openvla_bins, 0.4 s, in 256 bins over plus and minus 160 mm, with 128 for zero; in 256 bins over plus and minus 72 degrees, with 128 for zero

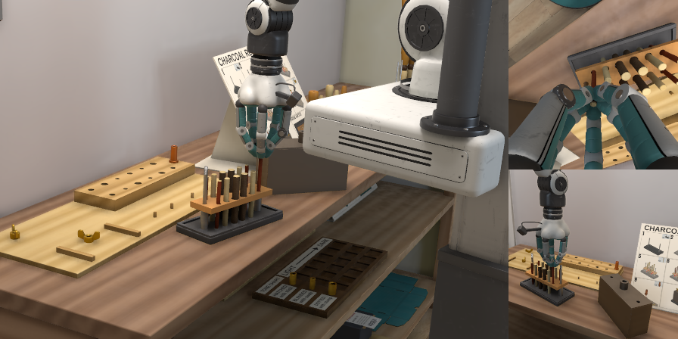R 14 -38 1627, -5 96 28, -92 -15 35, 3, tips 0 -9 147, 9 -3 147, 6 8 147, -5 8 148, -9 -2 148. Base. Camera 580, 6 -96 -29

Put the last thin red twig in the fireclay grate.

126 155 137 128 128 128 0 128 128 128 128 128 128 128 128 128 128 128 128 128 128 128 128 128 128
